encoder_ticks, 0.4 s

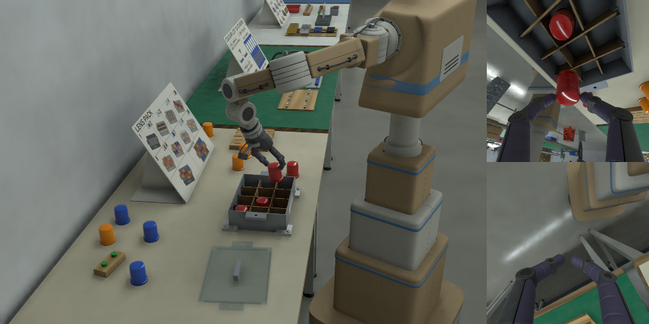R joints 90 54 -122 129 -64 -20 83, 250 -321 96, 0 1 -100, 21 98 1, 8, tips 0 -13 146, 0 12 146. L joints 93 80 -116 95 -69 27 -79, 247 433 140, -15 -45 -88, 99 -9 -12, 37, tips 0 27 146, 0 -27 147. Torso joints 592. Base. Camera -597 1677 933, 54 -70 -46, -80 -59 -4
3072,2660,661,3516,1325,1823,2990,8,0,-13,146,0,12,146,3110,2955,728,3133,1268,2353,1151,37,0,27,146,0,-27,147,592,0,0,2048

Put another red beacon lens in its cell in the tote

3072,2660,661,3516,1325,1823,2990,8,0,-13,146,0,12,147,3067,2926,722,3154,1323,2396,1026,34,0,27,146,0,-24,146,592,0,0,2048
